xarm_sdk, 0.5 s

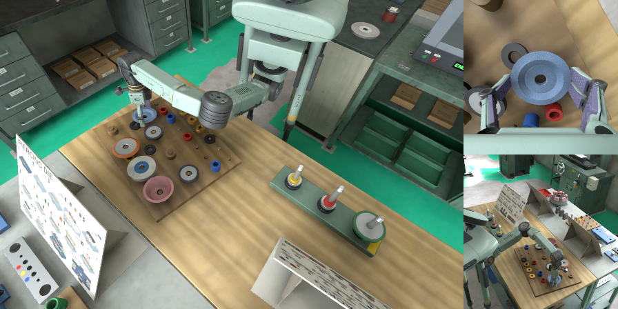R 496 -445 38, 7 -1 -100, -89 -46 -6, 98. Base. Camera 1059 138 835, -54 -17 -82, -37 93 5
arm.set_servo_cartesian([496.4, -444.7, 38.1, -176.6, -2.6, -62.9])
arm.set_gripper_position(692)
base.move(0.0, 0.0, 0.0)

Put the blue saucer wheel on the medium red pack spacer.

arm.set_servo_cartesian([499.9, -412.0, 110.3, -176.8, -2.5, -66.2])
arm.set_gripper_position(610)
base.move(-0.1, -0.1, 0.0)
